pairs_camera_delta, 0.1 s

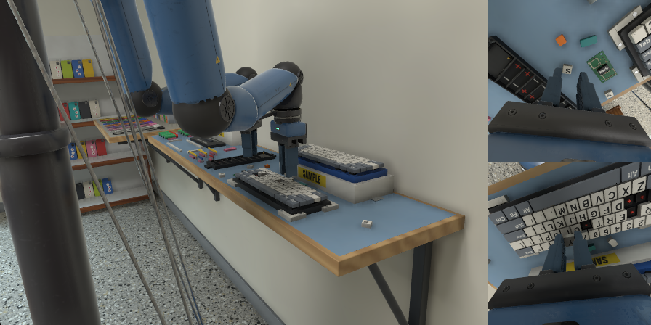R 110 20 884, 6 96 26, -35 -22 91, 18. L 20 -35 1135, 6 97 25, -43 25 -87, 27. Base. Camera 319, -6 -96 -26

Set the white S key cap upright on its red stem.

R: position x=-14 y=+0 z=+24 rotation rx=+0.0 ry=-4.9 rz=-0.9 grip=-4 | L: position x=-2 y=+6 z=+8 rotation rx=+0.2 ry=-2.0 rz=-0.1 | base forward=+0 left=+0 turn_left=+0.0
